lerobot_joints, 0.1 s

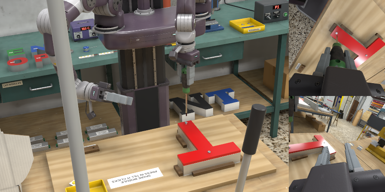R joints 49 71 22 105 -95 -84 -48, 380 -218 1109, 67 74 -7, 66 -55 50, 38. L joints -30 17 41 103 0 20 147, 340 28 1126, 0 0 -100, 89 45 0, 31. Torso joints 962. Base. Camera 1752 -547 1854, -85 25 -46, 30 95 -5
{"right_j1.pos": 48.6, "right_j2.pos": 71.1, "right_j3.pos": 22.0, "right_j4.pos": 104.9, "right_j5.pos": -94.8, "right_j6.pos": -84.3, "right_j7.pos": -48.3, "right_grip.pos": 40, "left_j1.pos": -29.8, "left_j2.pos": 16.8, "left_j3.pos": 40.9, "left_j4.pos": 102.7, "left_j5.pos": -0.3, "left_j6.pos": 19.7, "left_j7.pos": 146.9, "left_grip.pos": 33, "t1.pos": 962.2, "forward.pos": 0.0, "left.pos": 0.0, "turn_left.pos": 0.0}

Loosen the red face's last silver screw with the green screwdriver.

{"right_j1.pos": 48.5, "right_j2.pos": 71.1, "right_j3.pos": 21.9, "right_j4.pos": 104.8, "right_j5.pos": -94.7, "right_j6.pos": -84.3, "right_j7.pos": -48.3, "right_grip.pos": 40, "left_j1.pos": -28.5, "left_j2.pos": 18.9, "left_j3.pos": 39.5, "left_j4.pos": 100.0, "left_j5.pos": -0.4, "left_j6.pos": 21.6, "left_j7.pos": 124.7, "left_grip.pos": 23, "t1.pos": 962.2, "forward.pos": -0.1, "left.pos": 0.0, "turn_left.pos": 0.0}
